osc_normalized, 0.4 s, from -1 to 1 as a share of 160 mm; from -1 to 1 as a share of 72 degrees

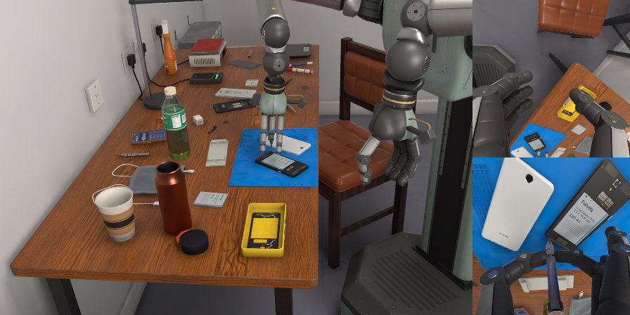R 448 -233 66, 9 -5 -99, 48 88 0, 5, tips 0 -13 129, 23 81 144, 0 10 131, -23 81 144. L 472 291 216, 18 0 -98, 98 -2 18, 52, tips 0 36 145, 23 -34 146, 0 -34 146, -23 -34 146. Base. Camera 1056 971 770, -33 -80 -49, -90 42 -8

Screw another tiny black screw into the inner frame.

[-0.023, 0.005, -0.003, 0.008, -0.007, 0.707, 1.00, 0.000, 0.000, 0.000, 0.000, 0.000, 0.000, 0.000, 0.000, 0.000, 0.000, 0.000, 0.000, 0.000, 0.000, 0.000, 0.000, 0.000, 0.000, 0.17, 0.000, 0.000, 0.000, 0.000, 0.000, 0.000, 0.000, 0.000, 0.000, 0.000, 0.000, 0.000, 0.000, 0.000, 0.000]
